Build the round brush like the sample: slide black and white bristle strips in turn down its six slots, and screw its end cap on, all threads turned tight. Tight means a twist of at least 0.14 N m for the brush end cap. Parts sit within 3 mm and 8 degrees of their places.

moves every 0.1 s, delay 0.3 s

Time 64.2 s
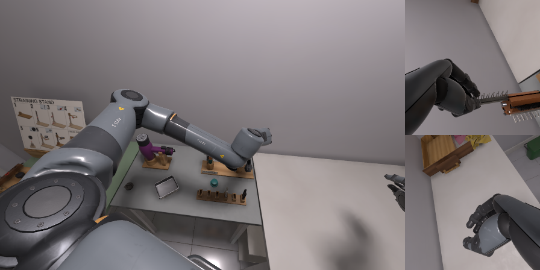C544 R646606301508554584568559455017t517530624i525564624m506563624r487540566e600606197 L554614358491570571402506481001t517463624i524445625m506445624r486457556e448560335

L500493495
L500487492500500501500
L500489494
hold
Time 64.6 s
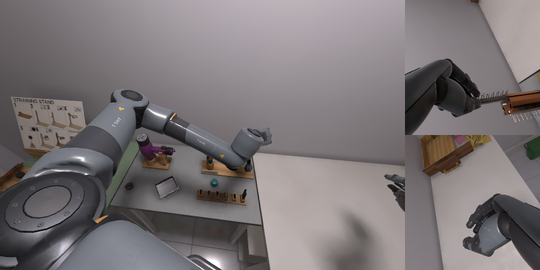C544 R646606301508554584568559455017t517530624i525564624m506563624r487540566e600606197 L554614358491570571402506481001t517463624i524445625m506445624r486457556e448560335

hold
hold
L499504502500501501500
L499507503
L499507504500501501500
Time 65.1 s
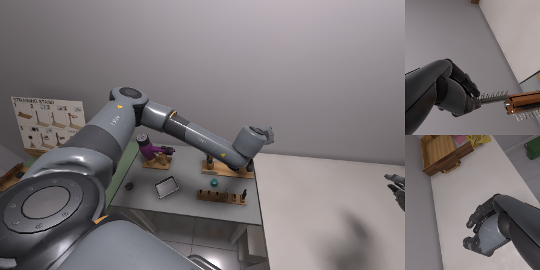C544 R646606301508554584568559456017t517530624i525564624m506563624r487540566e600606197 L554611356490570571402505481001t517463624i524445625m506445624r486457556e448558335

L500505503
hold
hold
hold
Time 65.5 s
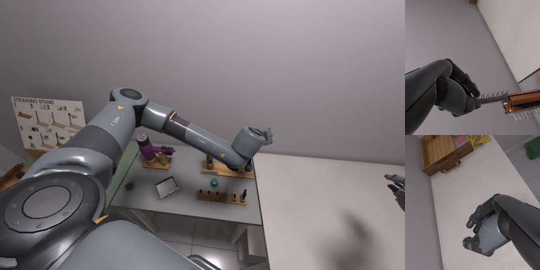C544 R646606301508554584568559455017t517530624i525564624m506563624r487540566e600606197 L554613357490570571402504482001t517463624i524445625m506445624r486457556e448559335

L501500501
L501502503
L501503504500501500500
L501504504
L501503503
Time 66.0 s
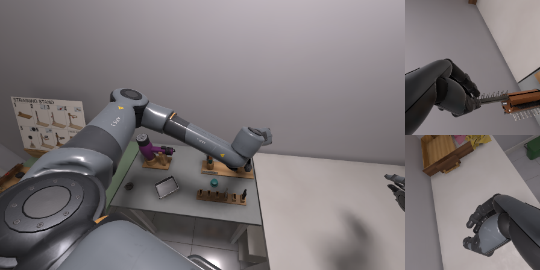C544 R646606301508554584568559455017t517530624i525564624m506563624r487540566e600606197 L554614357490570571402504483001t517463624i524445625m506445624r486457556e448559335

L500502499
L499502497
L499504497
L499505499
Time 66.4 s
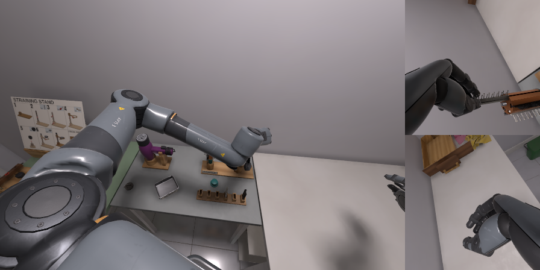C544 R646606301508554584568559455017t517530624i525564624m506563624r487540566e600606197 L555615359491570571401504483001t517463624i524445625m506445625r486457556e449560335

L499505500
L500504500
L500502500
hold
